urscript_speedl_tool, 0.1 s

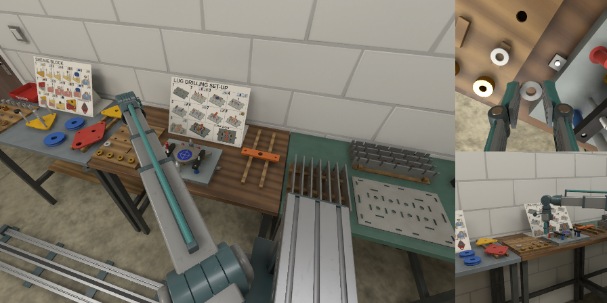R -394 689 723, 0 100 1, 95 0 30, 25. Base. Camera 786, 0 72 70, 100 0 0

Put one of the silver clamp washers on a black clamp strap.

speedl(in_tool([-0.119, 0.183, -0.054, 0.02, 0.02, -0.11]), a=5)
rq_move(216)
set_base([0.000, 0.000, 0.00])
